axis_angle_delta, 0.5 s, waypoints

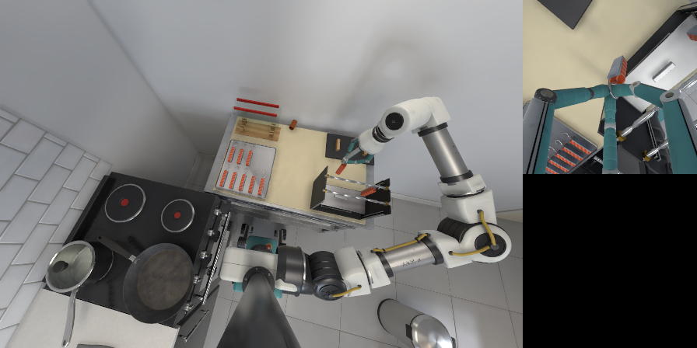R 489 -306 242, 3 9 -100, -99 -11 -4, 0, tips 0 -5 199, 4 3 199, -5 3 199. Camera 122 -1 912, 36 6 -93, 14 -99 -1

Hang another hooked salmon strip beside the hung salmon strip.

position: -5.0 -9.0 0.4; rotation: -0.02 -0.05 1.00 12.2; thumb: 0.0 0.4 -0.1; index: -0.4 -0.3 -0.2; middle: 0.4 -0.3 -0.2
